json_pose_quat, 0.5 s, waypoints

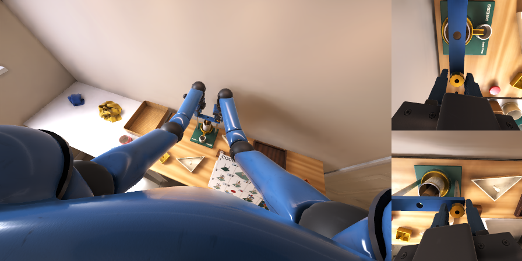R 624 -65 228, 0 0 -100, -1 -100 0, 35. L 657 81 228, 0 0 -100, -92 38 0, 35. Base. Camera 96 10 962, 49 8 -87, 15 -99 0
{"right": {"position": [0.624, -0.065, 0.228], "rotation": [0.002, -1.000, 0.006, -0.002], "gripper": 0.035}, "left": {"position": [0.657, 0.081, 0.228], "rotation": [0.001, -0.555, 0.832, -0.001], "gripper": 0.035}, "base": [0.000, 0.000, 0.000]}

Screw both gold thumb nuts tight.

{"right": {"position": [0.625, -0.065, 0.227], "rotation": [0.003, -0.877, -0.481, 0.000]}, "left": {"rotation": [0.001, -0.875, 0.484, -0.001]}}
